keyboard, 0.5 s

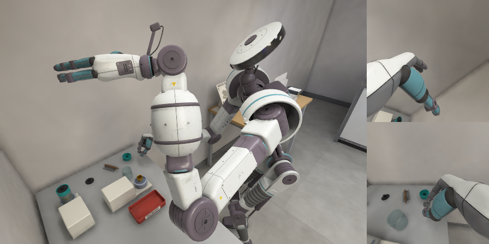R -286 814 941, -51 79 -35, -57 0 82, 8, tips 22 38 153, 24 78 155, 9 54 81. L -285 156 561, -86 15 49, 51 7 86, 119, tips 21 14 152, 30 -130 154, 6 -130 154. Base. Camera 923, -1 53 85, 100 2 0

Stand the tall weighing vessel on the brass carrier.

R> d11 r22 s109 q6 x8 middle 0 2 0
